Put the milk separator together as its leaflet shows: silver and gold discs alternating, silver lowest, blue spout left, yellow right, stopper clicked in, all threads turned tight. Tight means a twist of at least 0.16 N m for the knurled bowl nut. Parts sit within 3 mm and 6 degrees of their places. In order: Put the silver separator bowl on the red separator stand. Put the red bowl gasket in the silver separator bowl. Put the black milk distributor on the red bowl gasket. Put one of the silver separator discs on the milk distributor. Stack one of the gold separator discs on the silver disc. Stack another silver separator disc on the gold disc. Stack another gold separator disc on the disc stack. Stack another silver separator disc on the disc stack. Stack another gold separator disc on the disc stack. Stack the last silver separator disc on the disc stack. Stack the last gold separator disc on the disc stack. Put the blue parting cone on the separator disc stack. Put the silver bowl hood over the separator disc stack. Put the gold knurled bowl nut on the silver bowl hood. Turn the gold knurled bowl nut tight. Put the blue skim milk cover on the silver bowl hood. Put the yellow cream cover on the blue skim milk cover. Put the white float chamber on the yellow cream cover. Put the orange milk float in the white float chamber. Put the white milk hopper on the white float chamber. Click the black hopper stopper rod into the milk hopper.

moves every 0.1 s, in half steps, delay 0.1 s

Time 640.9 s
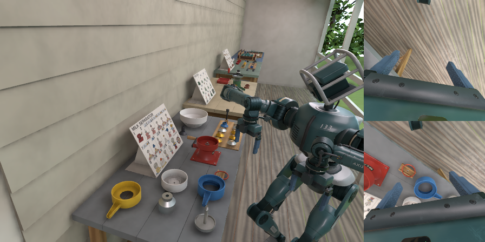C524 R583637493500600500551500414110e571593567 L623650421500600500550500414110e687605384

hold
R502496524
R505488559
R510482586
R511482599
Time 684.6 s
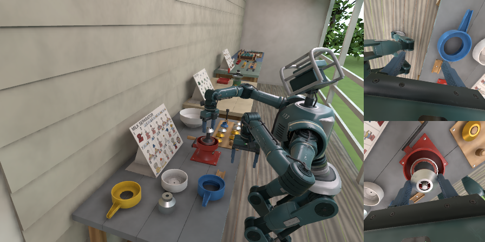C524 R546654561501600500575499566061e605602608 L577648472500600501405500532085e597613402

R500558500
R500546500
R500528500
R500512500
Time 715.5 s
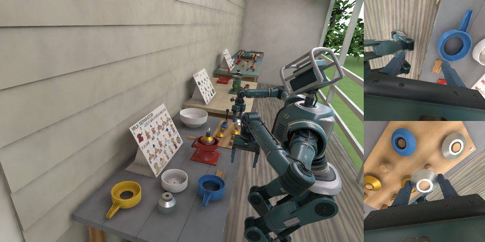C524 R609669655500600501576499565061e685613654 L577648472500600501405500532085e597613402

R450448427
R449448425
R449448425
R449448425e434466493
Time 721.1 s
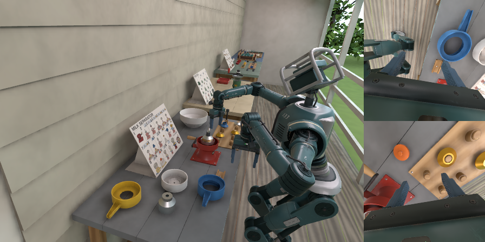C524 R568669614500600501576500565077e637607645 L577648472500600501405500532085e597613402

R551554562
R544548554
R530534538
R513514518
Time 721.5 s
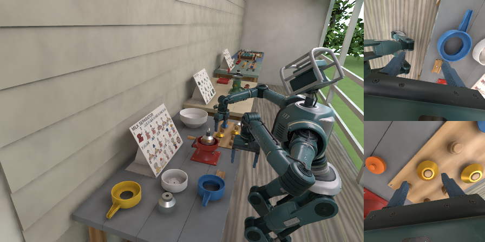C524 R577680626500600501576500565077e647612650 L577648472500600501405500532085e597613402

R503502503500500500500
hold
hold
R498526501
R498550501
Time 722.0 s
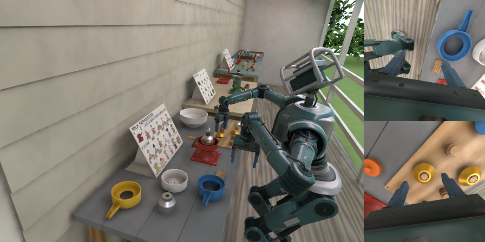C524 R577680626500600501576500565077e647613650 L577648472500600501405500532085e597613402

R498550501
R500536500
R500518500
hold
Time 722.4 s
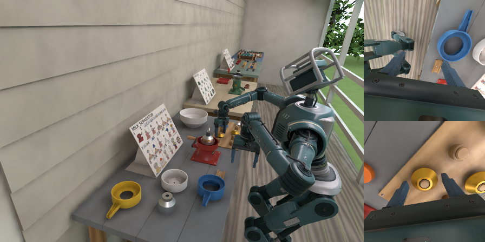C524 R577690626500600500576500565077e646616650 L577648472500600501405500532085e597613402

hold
R500500500500500500477
hold
hold
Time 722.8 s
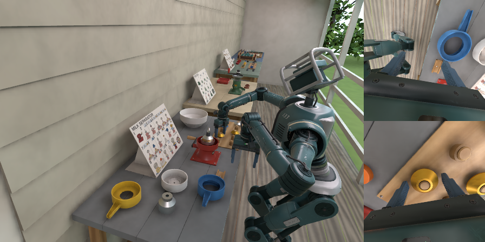C524 R577690627500600501576500565069e646616650 L577648472500600501405500532085e597613402

hold
hold
hold
hold
R500500500500500500504
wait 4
R500468500e503482500
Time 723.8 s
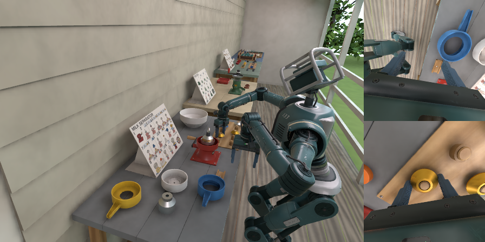C524 R577690627500600501576500565061e646616650 L577648472500600501405500532085e597613402

R499436498e507470502
R494416487e502464499
R488412471
R477418451
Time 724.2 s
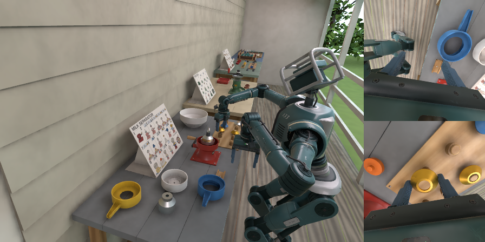C524 R576674624500600501576500565061e646609649 L577648472500600501405500532085e597613402

R470432434
R465440425
R463442423
R462442422
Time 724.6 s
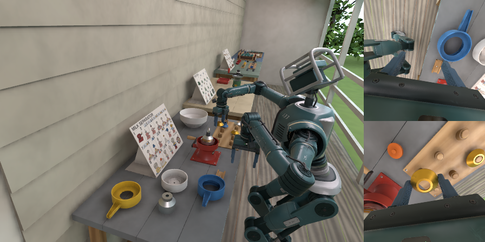C524 R568659608500600501576499565061e635603643 L577648472500600501405500532085e597613403

R462444422
R464446421
R462452419
R460460416e447470438
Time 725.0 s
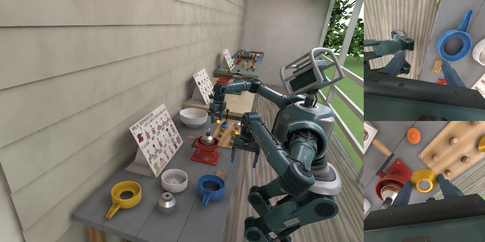C524 R560648590500600501576499565061e623597632 L577648472500600501405500532085e597613403

R459466412
R456476409
R457488410
R461498418
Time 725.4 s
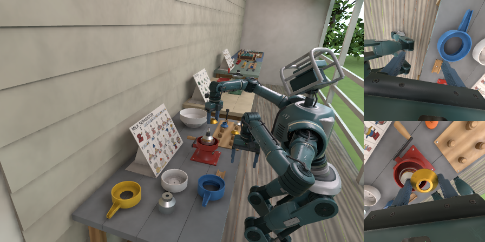C524 R551642570501600501576499565061e611593616 L577648472500600500405500532085e597613403

R467504431
R482504460500500503500
R494502487
hold
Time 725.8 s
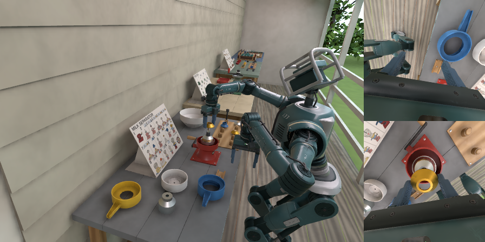C524 R547643561500600501576500565061e606594607 L577648472500600501405500532085e597613402

hold
R500524500
R498552501
R498568501
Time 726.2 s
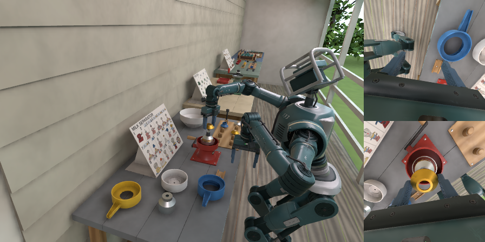C524 R547648561500600500576500565061e606596608 L577648472500600501405500532085e597613402

R500570500
R502558499
R501540502
R501518502
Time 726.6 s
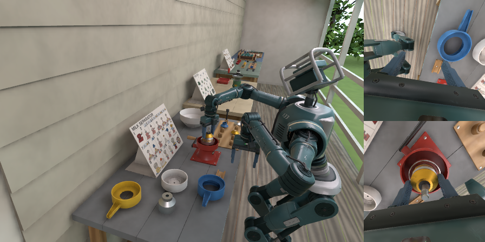C524 R547661561500600500576500565061e605602609 L577648472500600501405500532085e597613402

R500506500
hold
hold
R500500500500500500511
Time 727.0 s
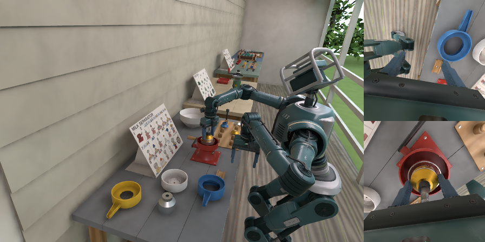C524 R547661561500600500576500565061e605602609 L577648472500600501405500532085e597613402

hold
hold
hold
R500496500
R500472500
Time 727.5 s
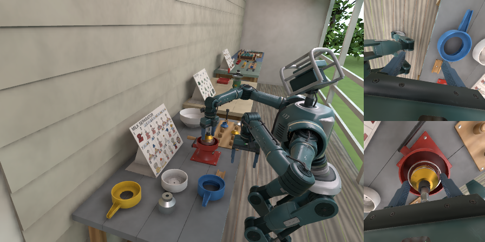C524 R547661561500600500576500565072e605602609 L577648472500600501405500532085e597613402

R500446503500500500505
R501446507
R503460521499500498500
R509476553497500497500
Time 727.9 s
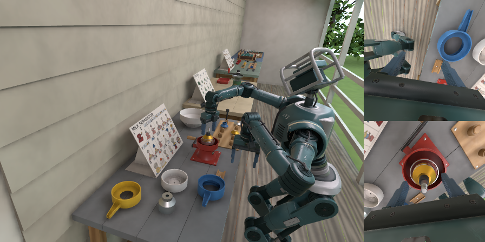C524 R547652562500600500576500566077e606598610 L577648472500600501405500532085e597613402

R515488582497500497500
R518496598497500497500
R519500602497500497500
R522502602497500497500
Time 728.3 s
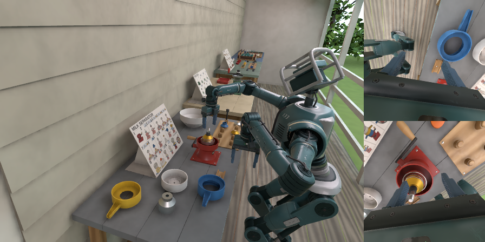C524 R550649583502600498576500565077e614598623 L577648472500600501405500532085e597613402

R525506600497500497500
R532510596497500497500
R541512594497500497500
R547516592497500497500e560506551
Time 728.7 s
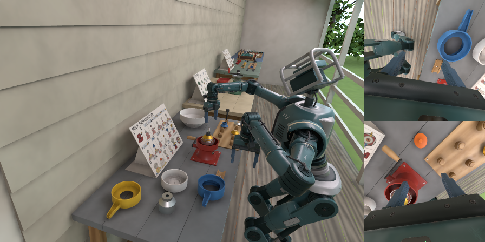C524 R556651602503600496576500565077e625601636 L577648472500600501405500532085e597613402

R553520586
R559524581497500497500
R562528579
R565530576497500497500
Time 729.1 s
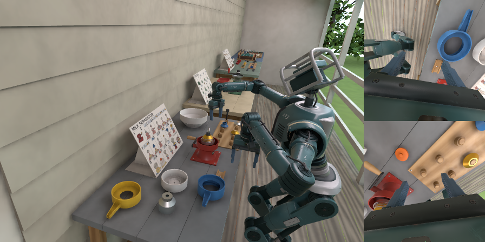C524 R568656621505600494576500565077e640604646 L577648472500600501405500532085e597613402

R567530575497500497500
R568530573497500497500
R568530573497500497500
R567528575497500497500
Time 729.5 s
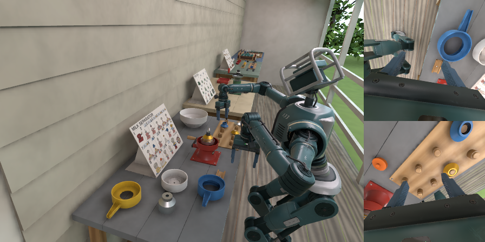C524 R583662638507599492576500566077e656608652 L577648472500600501405500532085e597613402

R567528575497500497500
R565530573497500497500
R567530575497500497500
R568530573e551506504
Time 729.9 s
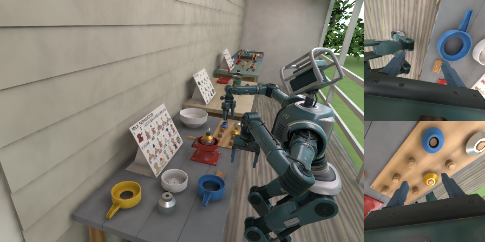C524 R599669656509599489575500566077e669612655 L577648472500600501405500532085e597613402

R567530572497500497500
R565528573
R565530573497500497500
R561528569
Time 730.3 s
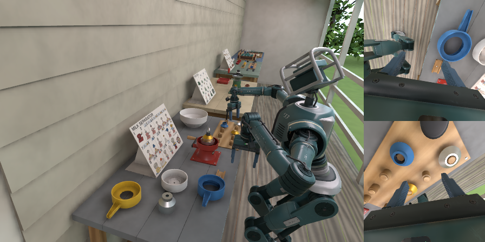C524 R612675671510599488575500566077e679614655 L577648472500600501405500532085e597613402

R554524559500500497500
R533512535
R512504511
R500500500500500500500
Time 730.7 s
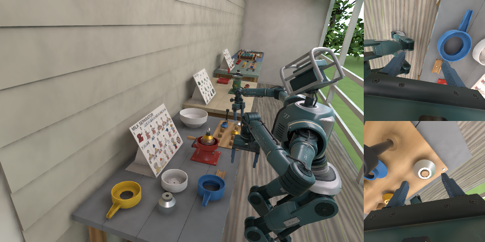C524 R621679681512598487575500566077e682615655 L577648472500600501405500532085e597613402

hold
R498502501
R497516503
R495532504
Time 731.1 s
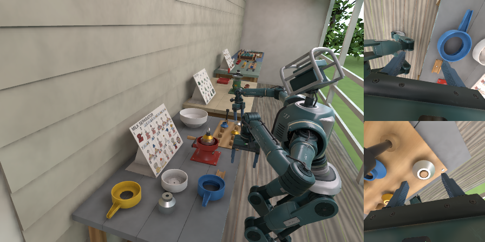C524 R621681681512598487575500566077e681615655 L577648472500600501405500532085e597613402

R497540503
R501540502
R500532500
R500522500
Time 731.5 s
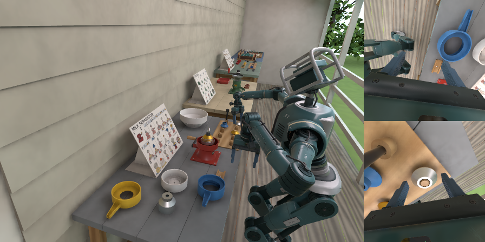C524 R621689682512598487575500566077e680617655 L577648472500600501405500532085e597613402

R500510500
hold
hold
R500500500500500500477
hold
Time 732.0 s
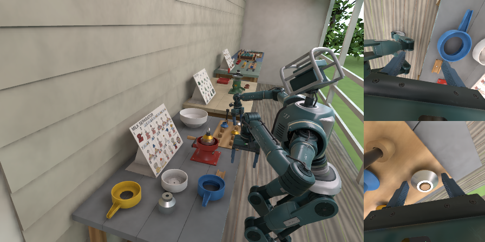C524 R621690681512598487575500566076e679617655 L577648472500600501405500532085e597613402

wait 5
R500500500500500500504
hold
hold
hold
hold
R500470500
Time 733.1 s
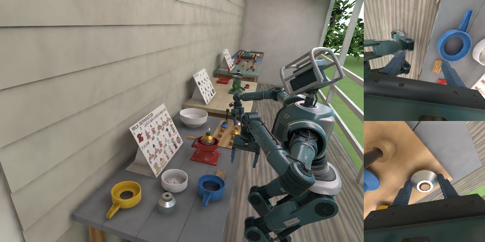C524 R621690682512598487575500566061e679617655 L577648472500600501405500532085e597613402

R499438498
R491420487500502500500
R481420472499504498500
R470436449499506498500
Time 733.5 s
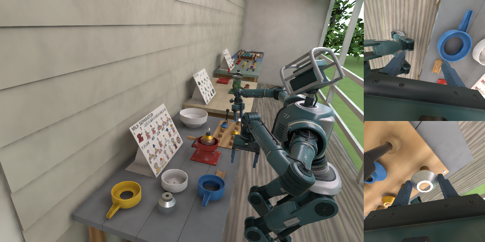C524 R619677680511599487576500565061e681615655 L577648472500600501405500532085e597613402

R457454429500508500500e486484499
R449462420500510500500
R448464418500510500500
R448468418499510498500
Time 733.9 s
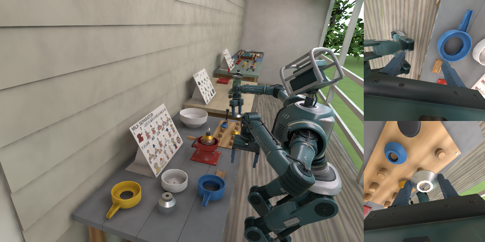C524 R609665662511599487581499559061e677612655 L577648472500600501405500532085e597613402

R448468418498510501500
R448468418498510501500
R449466420500512500500
R449466420500512500500e449478493
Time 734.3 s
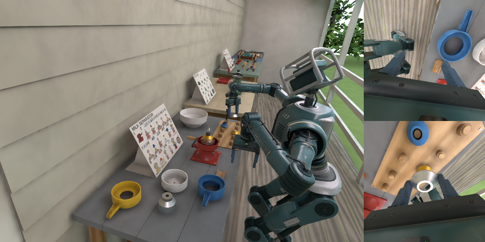C524 R599659646510598486585500553061e668609655 L577648472500600501405500532085e597613402

R448468418498510501500e447476490
R448468418498510501500e441478487
R450468417500510500500e438476482
R450466417500510500500
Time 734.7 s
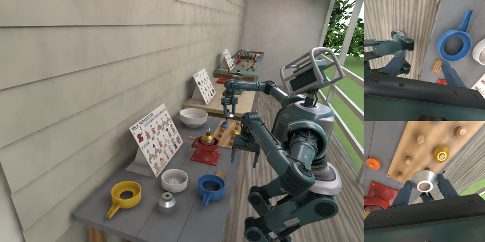C524 R586651625508599485589500545061e655603652 L577648472500600500405500532085e597613402

R448466418500510500500
R448470418498510501500
R448474418498510501500
R447478416500512500500
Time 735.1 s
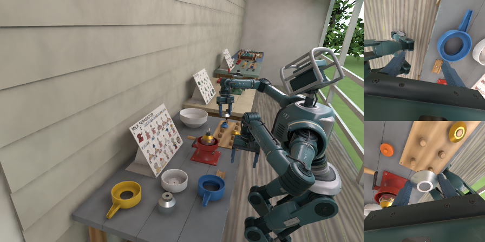C524 R577645609507598484592500539061e640599645 L577648472500600501405500532085e597613402

R446482415500512500500
R446488415500510500500
R447492414498510501500
R446496412498510501500e438486440
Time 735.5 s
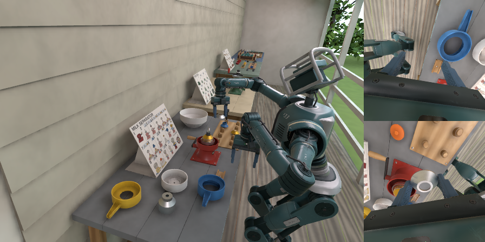C524 R565642590506598484595499531061e625596634 L577648472500600501405500532085e597613402

R446502415501510502500e441486434
R446506415501510502500
R448508415498510501500
R453508424498510501500
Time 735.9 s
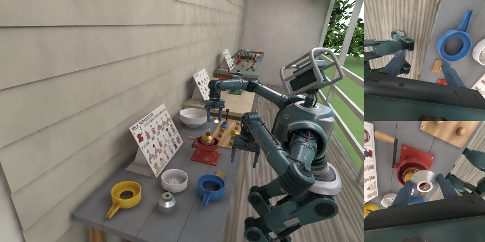C524 R553642571505598483597499524061e612594619 L577648472500600501405500532085e597613402

R462506440501508502500
R480504467
hold
hold
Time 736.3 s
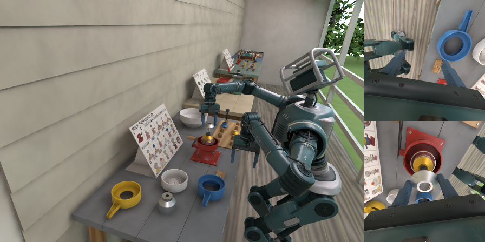C524 R547643560504599484598499519061e608595611 L577648472500600501405500532085e597613402

hold
hold
R500524500
R500548500
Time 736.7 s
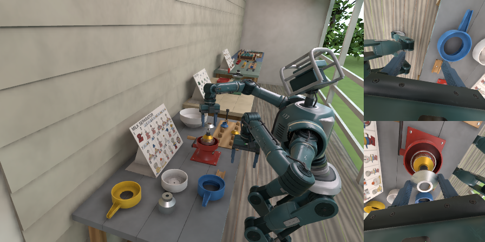C524 R547644561503599483598500519061e608595611 L577648472500600501405500532085e597613402

R498562501
R500564503
R501554502
R500536500
